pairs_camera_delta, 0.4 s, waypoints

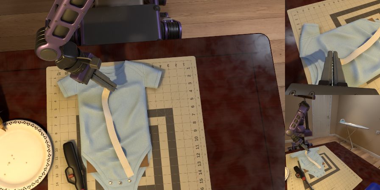R -94 -26 956, 56 41 72, -40 89 -20, 2. Camera 1736, 0 -22 -98

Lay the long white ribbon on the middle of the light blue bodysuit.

position x=-2 y=-17 z=+28 rotation rx=+0.3 ry=-0.5 rz=-1.0 grip=-2
